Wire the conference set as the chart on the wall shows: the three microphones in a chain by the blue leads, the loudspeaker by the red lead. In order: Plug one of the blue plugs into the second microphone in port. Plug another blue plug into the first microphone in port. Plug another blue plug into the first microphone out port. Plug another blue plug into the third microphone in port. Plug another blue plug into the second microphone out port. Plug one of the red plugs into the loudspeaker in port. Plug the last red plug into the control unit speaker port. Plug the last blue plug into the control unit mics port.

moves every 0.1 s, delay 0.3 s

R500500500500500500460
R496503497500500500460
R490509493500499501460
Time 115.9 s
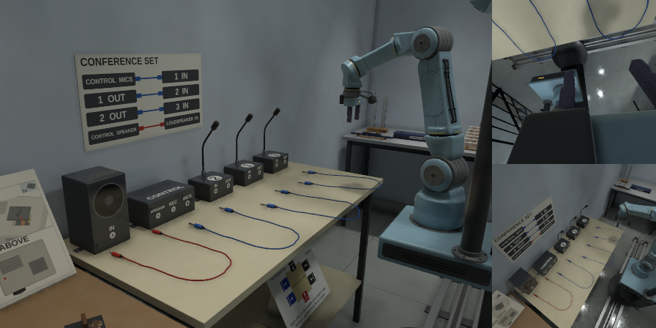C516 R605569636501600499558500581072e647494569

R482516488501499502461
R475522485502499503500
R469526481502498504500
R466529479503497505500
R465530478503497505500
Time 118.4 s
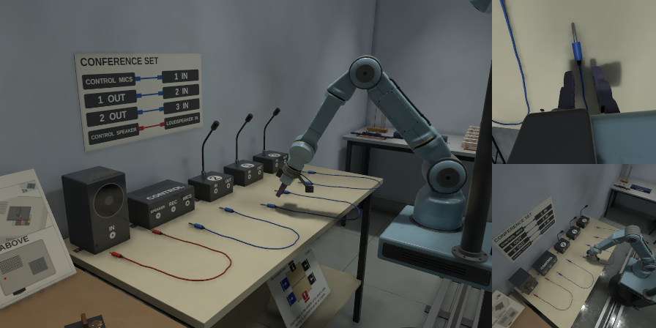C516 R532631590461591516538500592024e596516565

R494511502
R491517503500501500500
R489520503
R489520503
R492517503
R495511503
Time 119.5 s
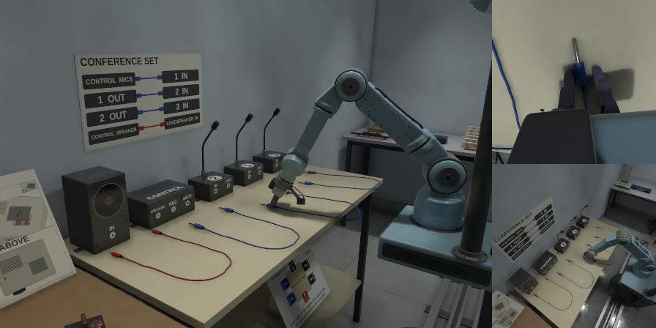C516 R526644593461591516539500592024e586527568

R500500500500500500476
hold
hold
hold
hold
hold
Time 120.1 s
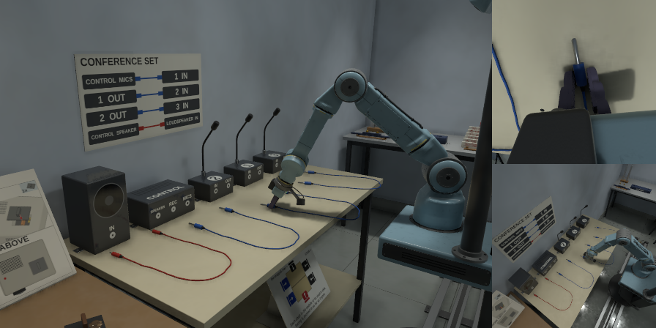C516 R525644593461591516539500592014e586527568

R500499500
R498492500500501500500
R495485502
R481484507500504500500
R466488513500507500500
R456493516500509500500
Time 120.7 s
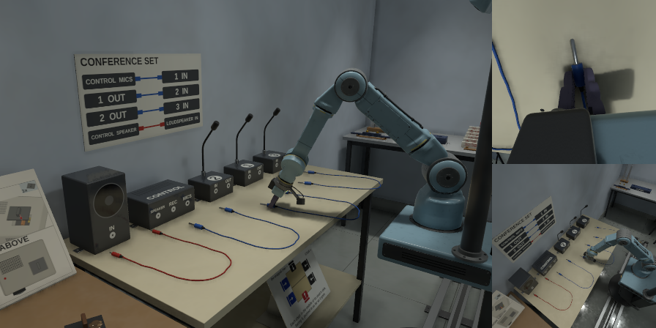C516 R525643593461591516539500592014e586526568

R453495518500510500500
R456497517500510500500
R462497515501508500500
R472497511501505501500
R483499507500503501500
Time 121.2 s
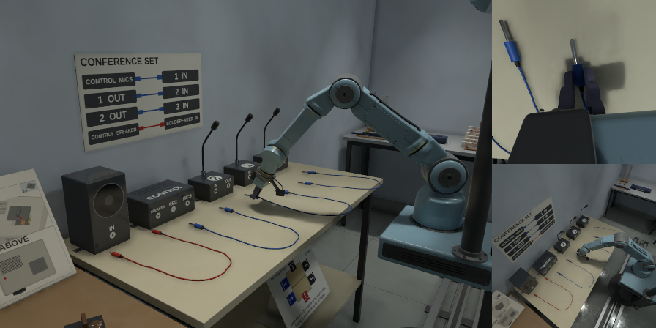C516 R507637600464591521551500586014e580533565

R492499504
hold
hold
hold
hold
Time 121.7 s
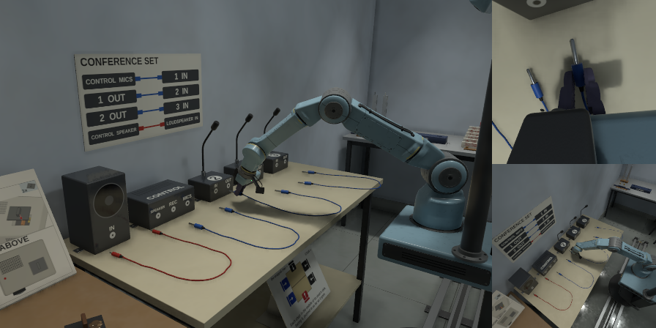C516 R494636605466591525559500581014e574543564

R494500496
R486500493
R480501494
R479500497
R482500501
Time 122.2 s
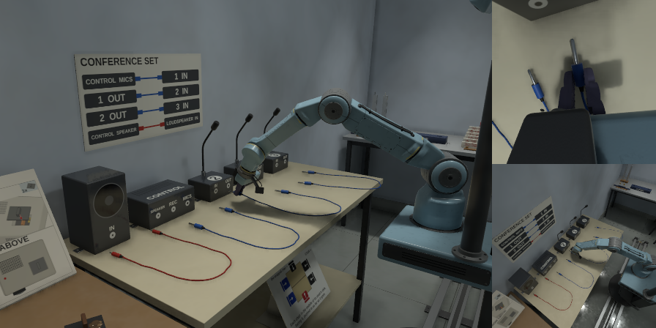C516 R493636605466591525559500581014e573543564

R487500504
R490500506
R491500507
R488500509
R486500510
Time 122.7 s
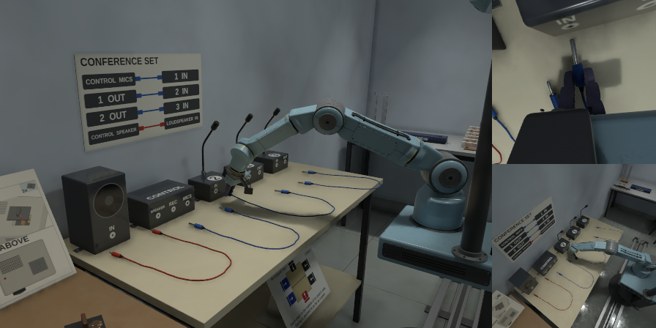C516 R483636604466591525559500581014e569552564

R485500510
R486500509
R488499508
R490499507
hold
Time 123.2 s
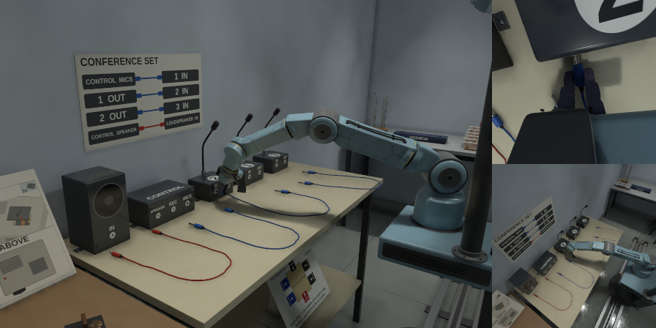C516 R477636608467591525560500580014e566561568

R496499502
hold
hold
R498499500
R501499498
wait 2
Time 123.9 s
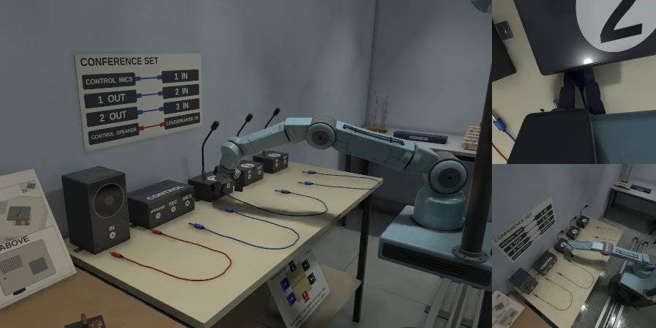C516 R475636610467591525559500580014e565565569

R500499500
hold
hold
hold
R500500500
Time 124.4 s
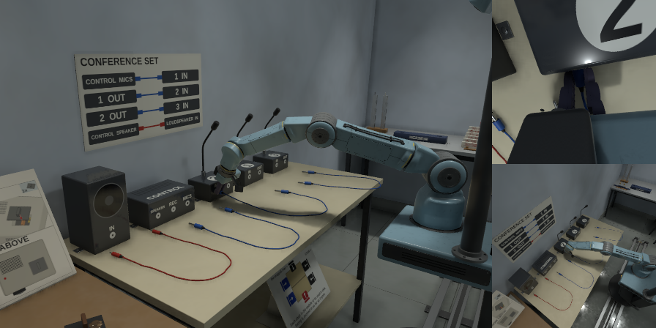C516 R475636610466591525559500581014e565564569

hold
hold
hold
R500500500500500500510
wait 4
R504496497
R509490492
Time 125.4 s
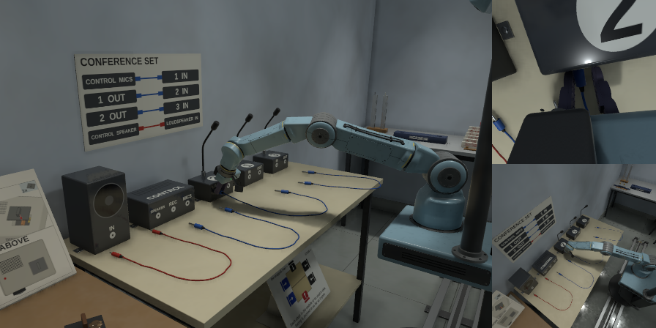C516 R475636610466591525559500581024e565564569

R515484483
R520483474500499500500
R522488465500498500500
R521497458500497499500
R518505458500497499500
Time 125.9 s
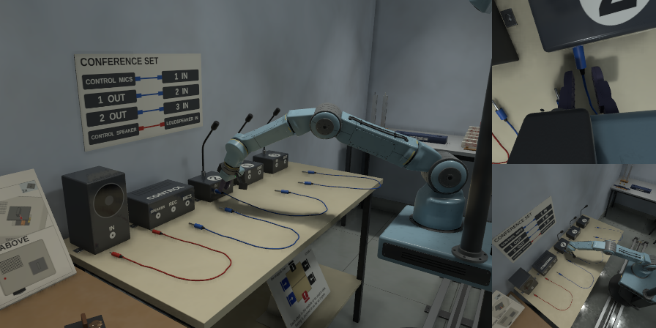C516 R480631605466591525559500581024e568555566

R516506461500497500500
R512505470
R508504480
R504503489
hold
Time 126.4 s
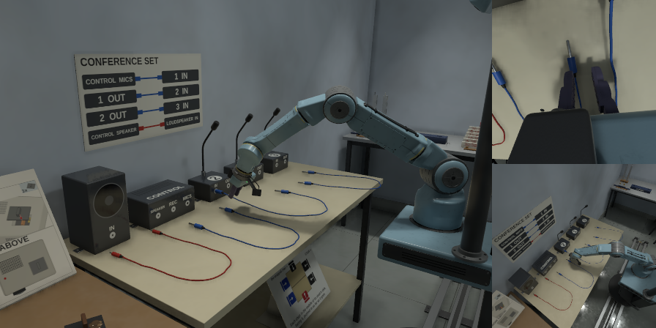C516 R490631583464590523554500584024e574540551

hold
hold
hold
R497505501
R494511503
R491517504
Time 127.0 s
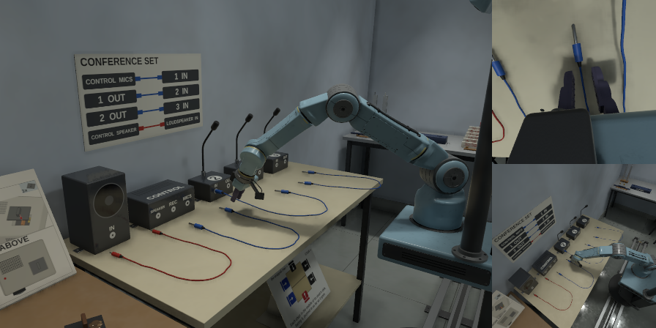C516 R491632579464591523554500584024e575538547

R490520505
R491520505500501500500
R493516504
R495511503
R497507502
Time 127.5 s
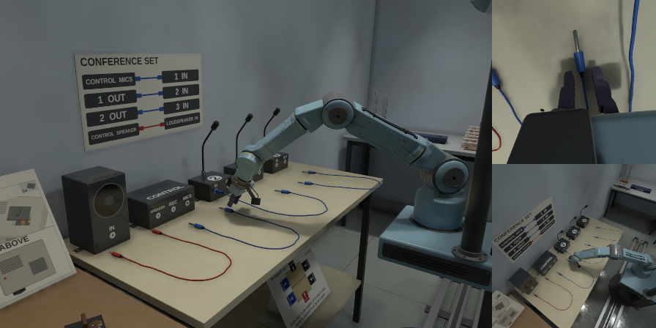C516 R488639581465591523554500584024e571545549

R499503501
hold
hold
R500500500500500500476
hold
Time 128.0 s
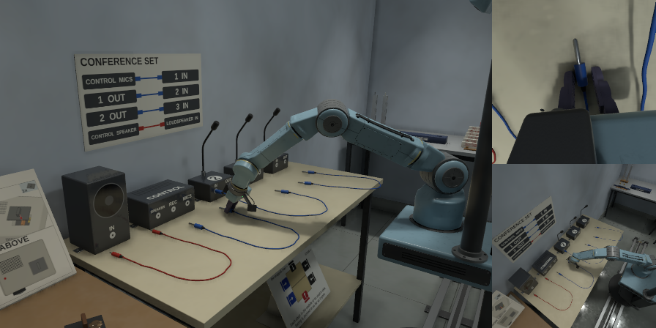C516 R485644582465591523555500583024e568550550

hold
hold
hold
hold
R500496500
R500489500
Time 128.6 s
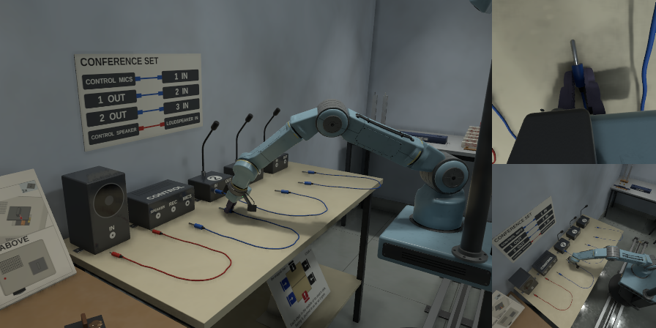C516 R485644582465591523555500583014e568550550

R502481505
R506475513
R510477524
R515484535
R518492542499501500500
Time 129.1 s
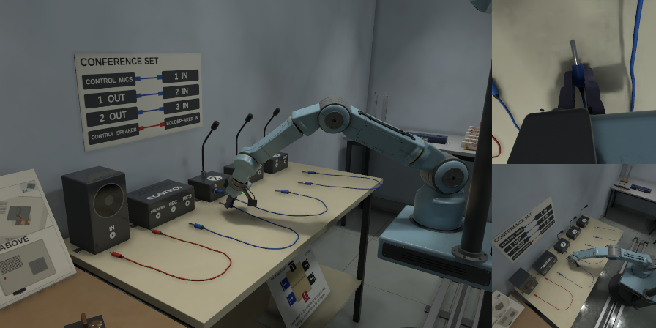C516 R486638584465591524555500583013e570547550

R518496544
R518498545500501500500
R519499545
R518498544500502500500
R518499544
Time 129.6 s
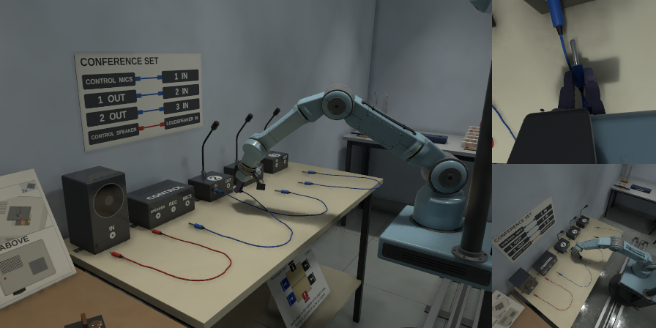C516 R495632604465591523556501583013e575539564

R517503542
R515506538
R511507529
R507506519501501500500
R504504511
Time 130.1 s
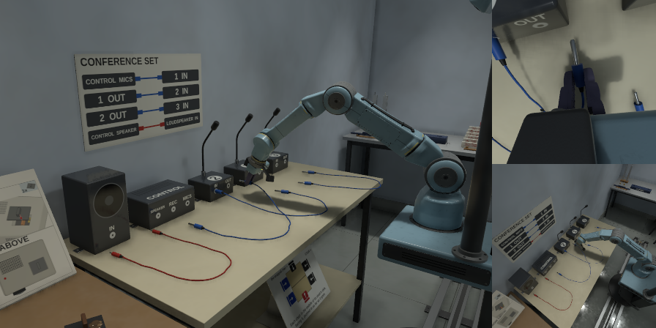C516 R505632628465591524558501582013e581538580

R501502504
hold
hold
hold
R504501506
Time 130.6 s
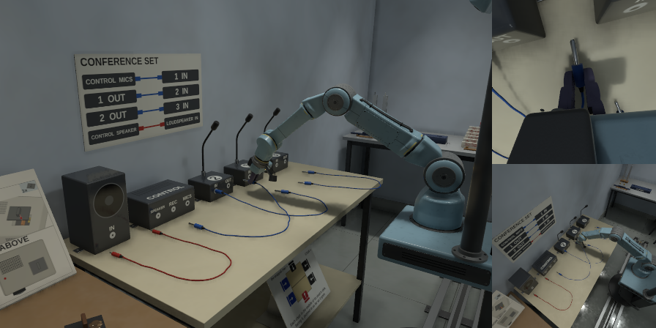C516 R507634636466591525558500581013e582540587

R508502512
R513502519
R515502522
R515502523
R512502521
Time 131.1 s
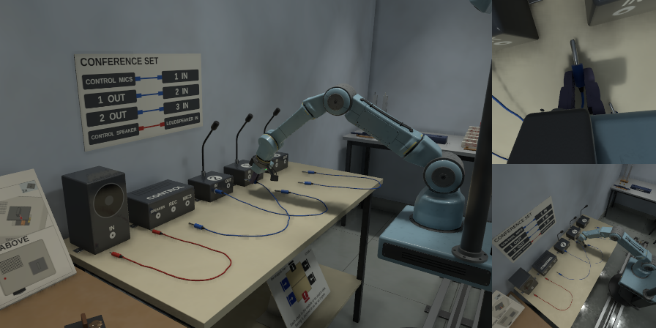C516 R510635639466591525558500581013e583540589

R507502517
R501501512
R496500509
R492500508
R488500508
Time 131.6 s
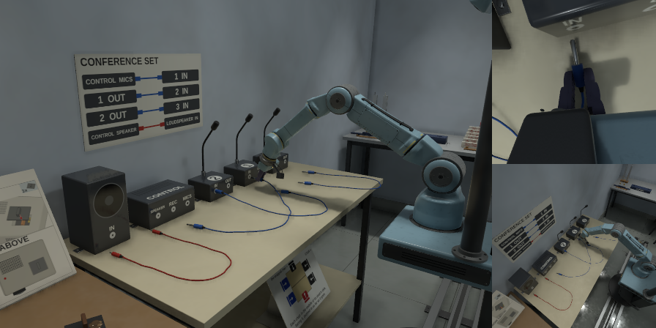C516 R516636650466591525558500581013e588541597

R486500509
R486500509
R486500509
R486499509
R488500507
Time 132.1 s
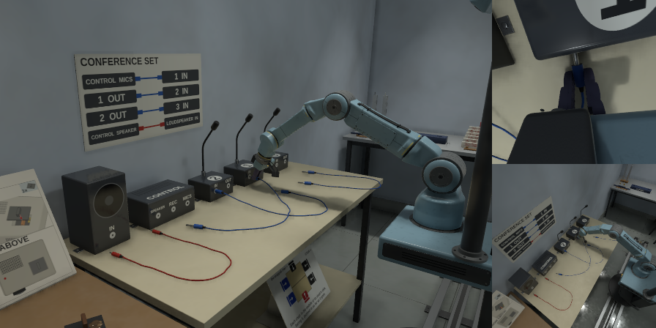C516 R511636655466591524559500581014e585547600

hold
hold
R498499500
R500499499
R500499498
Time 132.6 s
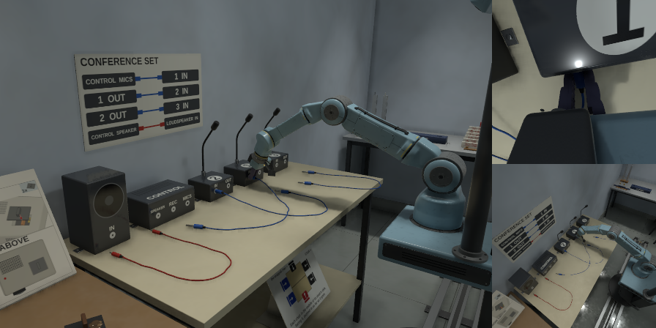C516 R508636657467591524559500581013e584552601

hold
hold
R500500500500500500500
hold
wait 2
R500500500500500500510
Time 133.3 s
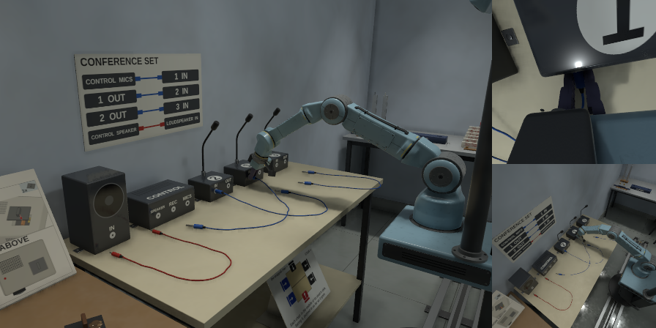C516 R508636657466591525559500581013e584551601

hold
hold
hold
R502497498
R507491493
R515485487500499500500
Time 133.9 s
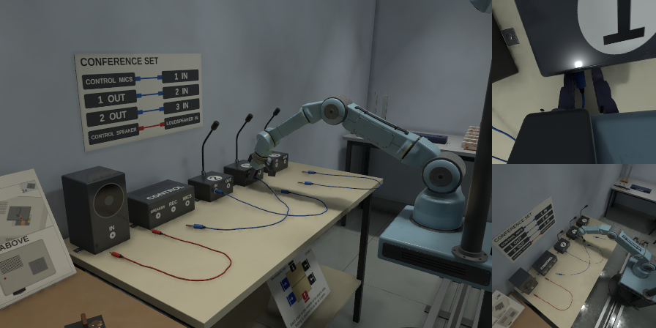C516 R508636657466591524559500581024e584551601

R525484481500496500500
R533487476500494500500
R540493473500491500500
R544499472500489500500
R546503473500488500500
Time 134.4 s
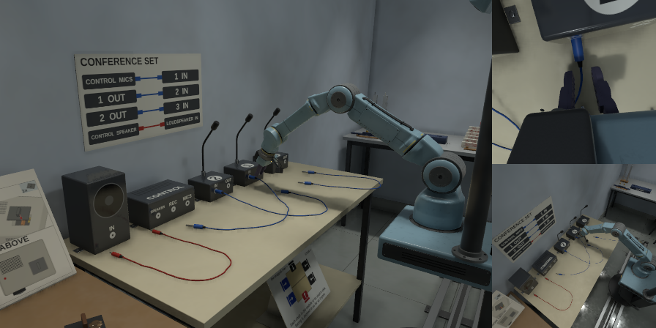C516 R516630650465591523555500583024e589540598

R543505474500488499500
R539506477499491499500
R532505480499493500500
R523503486
R513502492500498500500
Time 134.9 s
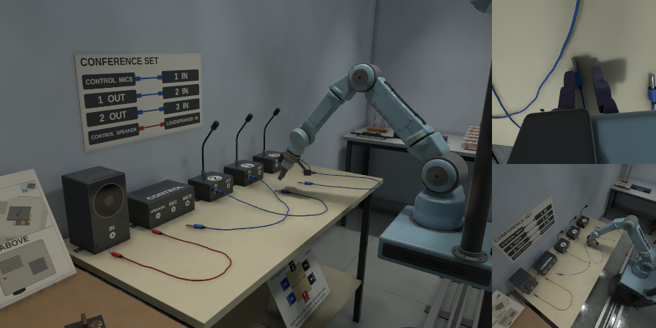C516 R540630635461591516537500593024e606523599

R505501497
R502500500
hold
hold
R497505501
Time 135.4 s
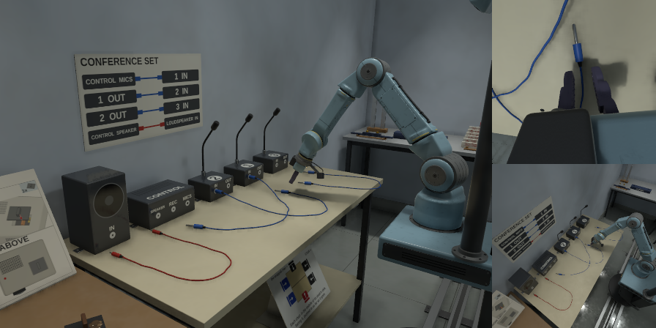C516 R548631630460591514532500595024e613519600

R494511501
R490517502500501499500
R489520503
R489520502500501500500
R492516503
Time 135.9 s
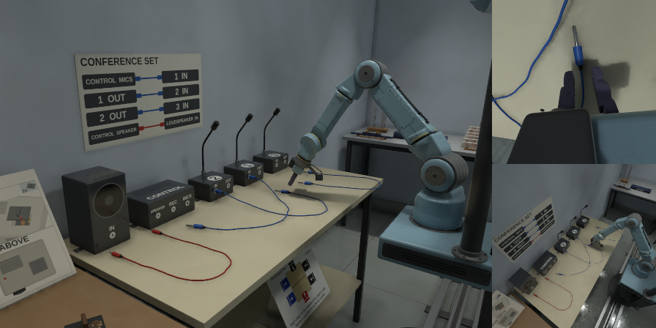C516 R547634630460591514533500595024e612521601

R495511502
R497507501
hold
R500501500
hold
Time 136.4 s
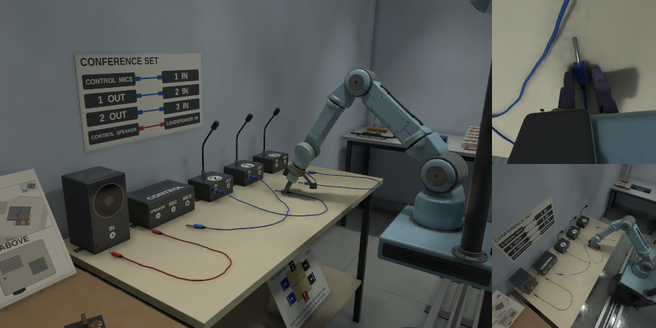C516 R542643631461591514534500594024e605528603

R500500500
R500500500500500500476
hold
R500500500
hold
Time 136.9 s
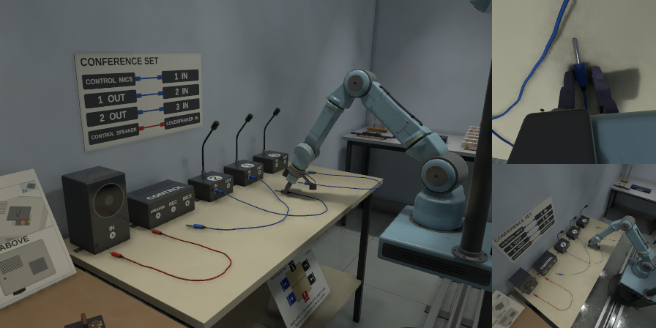C516 R542644631461591514534500594024e604529603

hold
hold
R500499500
R500493500
R500485501
R499476506500502500500
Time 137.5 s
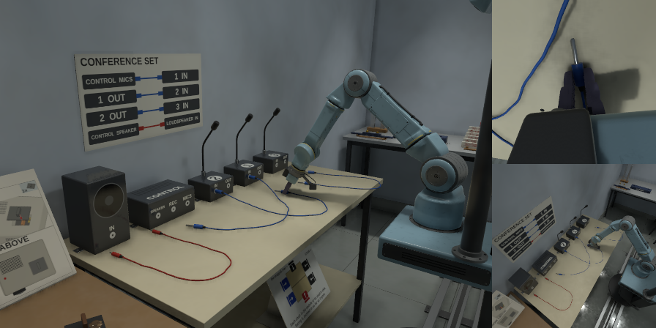C516 R542644631461591514534500594013e604529603

R497471513500504500500
R494473525500505500500
R493479536500507500500
R492485542500508500500
R491489543500509501500
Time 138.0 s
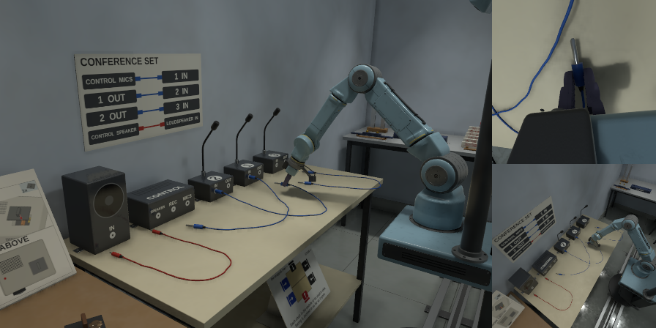C516 R541634634461591515537500593013e607524601

R492499543500509501500
R493508542500509500500
R495516536500508500500
R497521527501506500500
R498518518
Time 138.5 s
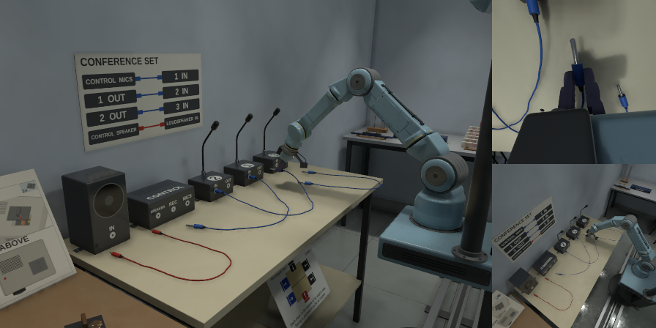C516 R537627656463591521550500586013e606528606

R499512511
R500505505500501500500
R500501501
hold
hold
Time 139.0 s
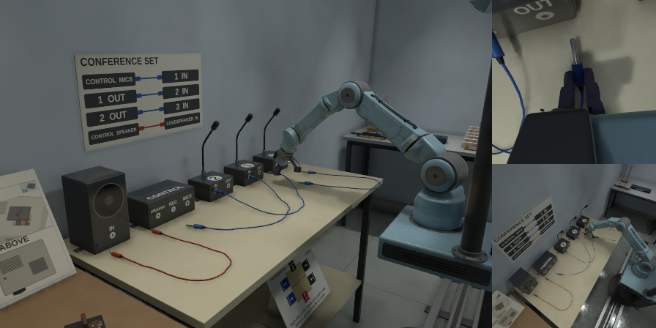C516 R536636670466591524558500582013e602540612

R495500497
R490499493
R486499491
R484499492
R486500497
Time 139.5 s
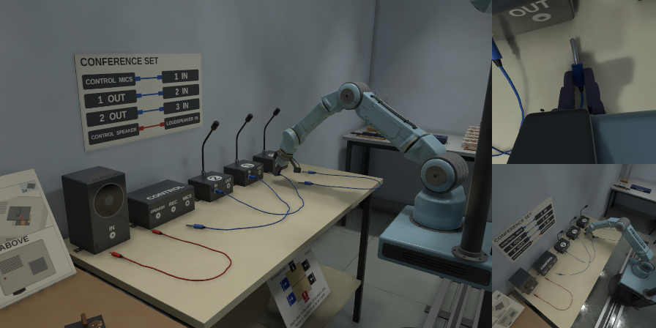C516 R535636670466591525559500581013e601540612

R489500502
R492499505
R491500506
R488500508
R486500510
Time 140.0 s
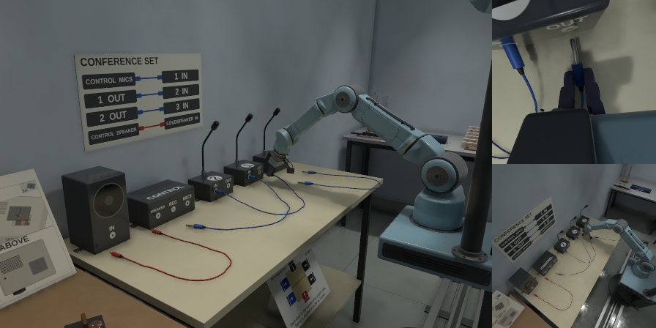C516 R528636667466591525559500581013e596543609

R486499510
R486500510
R487500509
R491500507
R495499504
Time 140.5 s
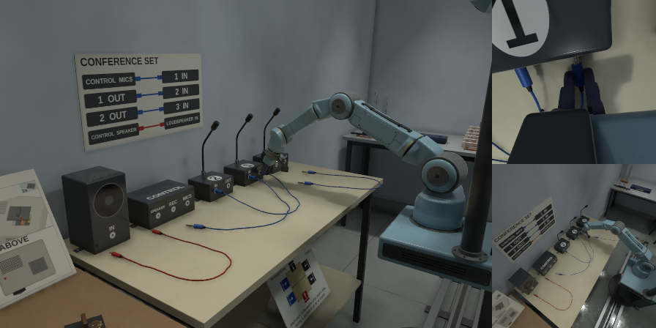C516 R522636671467591524559500581013e593549611

hold
hold
R498499502
R500499500
R501499499
hold
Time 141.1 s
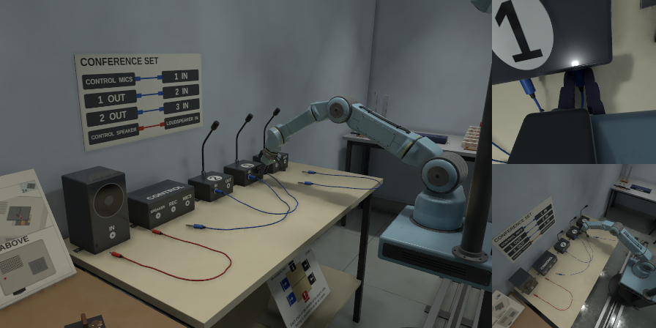C516 R520636673467591524559500581013e592552612

R501499499
hold
R500500500
hold
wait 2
R500500500500500500510
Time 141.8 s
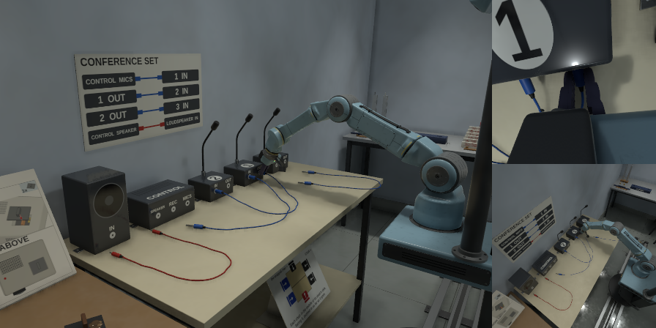C516 R520636673466591525559500581013e592551611

hold
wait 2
R501499500
R503493498
R506486495
R516482498500498501500
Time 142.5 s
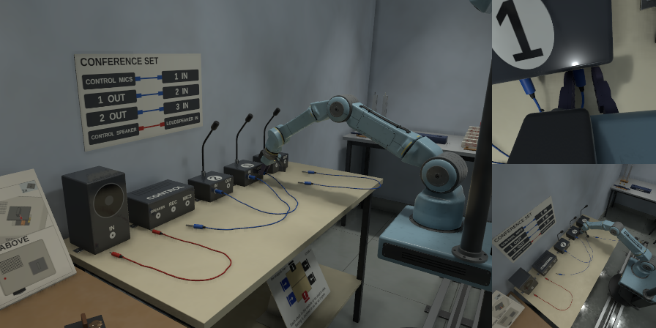C516 R520636673466591525559500581023e592551611

R528484504500496500500
R538490512500495500500
R541497516500493500500
R544501519500492500500
R544502520500491500500
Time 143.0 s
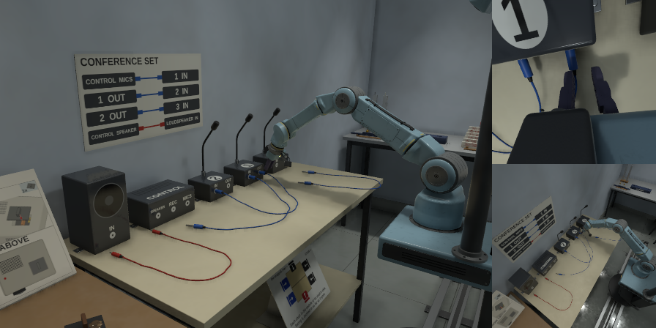C516 R527629673465591524556500583023e599542612

R543503520500491500500
R544504521500491500500
R543503520500490500500
R544503519500490499500
R544503520500491499500
